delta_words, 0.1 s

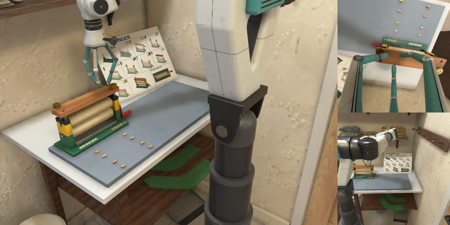R -266 484 1096, 0 100 0, -86 0 -51, 40, tips 0 -26 199, 23 13 199, -22 14 199. Base. Camera 706, -1 49 87, 100 3 0

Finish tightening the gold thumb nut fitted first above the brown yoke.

R right 30 away 28 ccw 2 open 1t500500500i500500500m500500500 B500500500
